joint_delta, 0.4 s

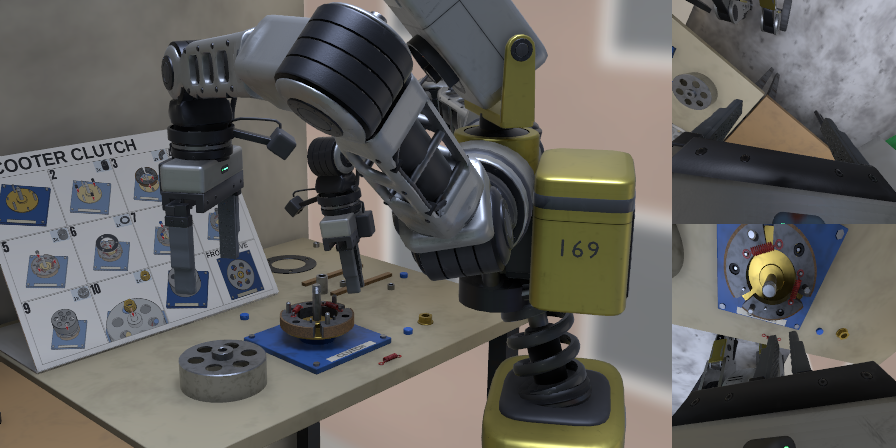R joints 103 65 -111 134 -84 84 65, 279 -232 110, -17 -1 -99, 3 -100 0, 16. L joints -13 129 34 123 -50 82 -133, 319 248 296, 0 0 -100, 0 100 0, 110. Torso joints 431. Base. Camera -77 1138 618, 26 -92 -28, -96 -27 -1

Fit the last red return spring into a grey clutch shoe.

R467437494507500519402503 L500500500500499500500500 B500500500
